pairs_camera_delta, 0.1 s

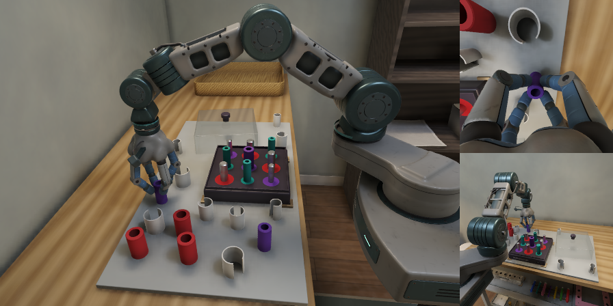R -187 82 803, 3 85 52, -62 -39 68, 26, tips 0 -24 158, 22 0 159, 0 21 159, -23 0 158. Base. Camera 552, -4 -85 -52

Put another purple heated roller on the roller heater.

position x=+1 y=-5 z=-3 grip=-16 thumb thumb_x=+0 thumb_y=+5 thumb_z=-4 index index_x=-10 index_y=+0 index_z=-6 middle middle_x=+0 middle_y=-10 middle_z=-6 ring ring_x=+10 ring_y=+0 ring_z=-5
